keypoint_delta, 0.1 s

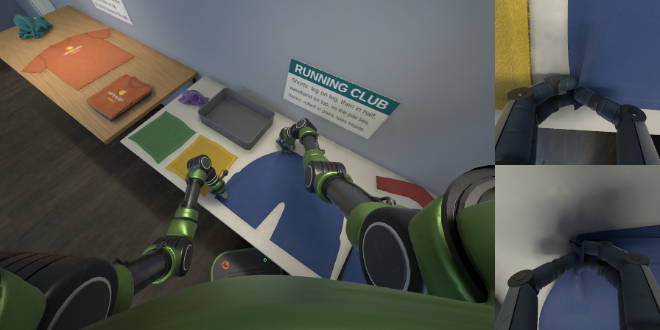R 207 903 603, 0 100 0, 80 0 -60, 1, tips 0 -6 137, 12 12 142, -12 11 142. L -138 904 333, 0 100 0, 80 0 -59, 0, tips 0 4 135, 12 -9 141, -12 -9 140. Base. Camera 1719, 0 88 48, 100 0 0

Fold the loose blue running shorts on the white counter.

R503499498502501498495501504t500507499i500490498m500491498 L502500498501499500501499500t500495501i500508500m500507500 B500500500
